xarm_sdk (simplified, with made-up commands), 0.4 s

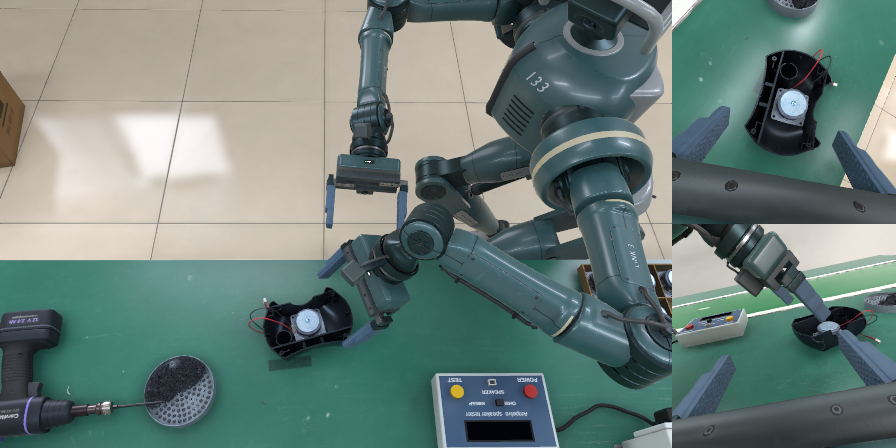R 423 278 96, 7 99 -13, 100 -7 5, 110. L 470 427 92, 54 17 -82, 32 -95 1, 110. Camera 487 722 837, -2 -51 -86, -100 1 1
right.set_servo_cartesian([423.0, 278.2, 95.6, 159.7, -82.2, 106.1])
right.set_gripper_position(850)
left.set_servo_cartesian([469.6, 426.7, 91.8, 179.1, -34.9, 19.3])
left.set_gripper_position(849)

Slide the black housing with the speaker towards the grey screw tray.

right.set_servo_cartesian([422.9, 278.2, 95.6, 159.7, -82.2, 106.1])
left.set_servo_cartesian([475.2, 428.8, 55.9, 178.9, -34.5, 19.9])
